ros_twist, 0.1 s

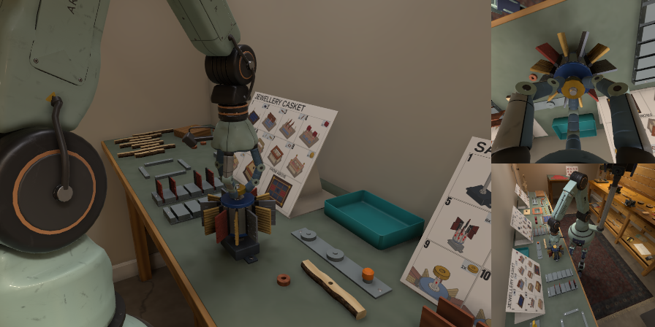R 342 -170 151, 0 0 -100, 98 -20 0, 30, tips 0 -22 146, 20 13 146, -19 12 146. Base. Camera -334 -258 455, 93 9 -34, 9 -100 -3

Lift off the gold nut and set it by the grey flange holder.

twist: {linear: {x: 0.000, y: 0.000, z: 0.000}, angular: {x: 0.00, y: -0.01, z: 2.22}}
gripper: {position: 0.015}
thumb: {thumb_x: 0.000, thumb_y: 0.000, thumb_z: 0.000}
index: {index_x: 0.000, index_y: 0.000, index_z: 0.000}
middle: {middle_x: 0.000, middle_y: 0.000, middle_z: 0.000}
cmd_vel: {linear: {x: 0.000, y: 0.000}, angular: {z: 0.00}}
